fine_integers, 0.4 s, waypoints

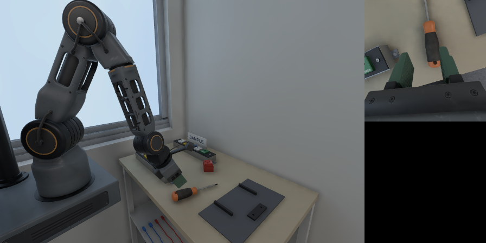R 349 -205 87, 52 -12 -85, -38 -92 -11, 46. Base. Camera -28 -588 438, 70 66 -26, 68 -73 -2
34938,-20539,8696,29478,-6408,8676,4559,0,0,0

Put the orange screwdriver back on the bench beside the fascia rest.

34984,-22267,13312,29481,-6410,8689,8559,0,0,-1
